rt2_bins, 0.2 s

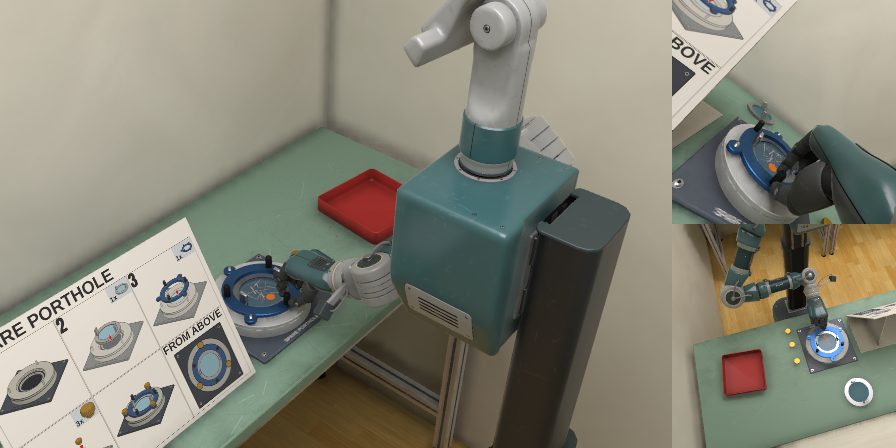R 411 -29 65, 44 -1 -90, 90 -1 44, 3, tips 15 34 124, 16 59 125, 7 44 64, -10 41 57, -21 41 52. Base. Camera -365 871 1112, 48 -64 -60, -78 -62 3

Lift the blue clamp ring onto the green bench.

0 128 129 131 129 120 128 255 128 128 128 128 128 128 128 128 128 128 128 128 128 128 128 128 128 128
